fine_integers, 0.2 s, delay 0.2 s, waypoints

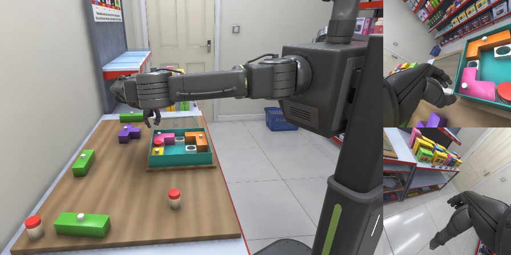R 417 -336 242, 0 0 -100, 100 0 0, 81, tips 13 -10 103, 18 89 104, 3 90 105, -11 90 102, -24 88 86. L 515 396 107, -1 -5 -100, -33 94 -5, 23, tips 13 -22 104, 20 -57 106, 5 -57 105, -9 -34 55, -18 -33 50. Base. Camera -367 704 490, 80 -45 -40, -49 -87 -2
41712,-33580,24192,-22217,-22210,27,8060,1258,-1039,10328,1774,8901,10426,331,8963,10528,-1054,8992,10217,-2366,8785,8576,51536,39567,10710,5185,-30830,835,2334,1268,-2156,10423,2036,-5749,10563,504,-5750,10525,-877,-3391,5526,-1764,-3255,5012,0,0,0

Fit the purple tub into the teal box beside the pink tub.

41756,-33514,24185,-22223,-22205,25,8060,1252,-1034,10329,1776,8898,10428,330,8961,10528,-1056,8989,10218,-2367,8783,8577,57222,43552,10837,14018,-28089,385,2381,1251,-2181,10425,2034,-5759,10568,479,-5745,10538,-883,-3391,5524,-1731,-3259,5027,-21,10,-3
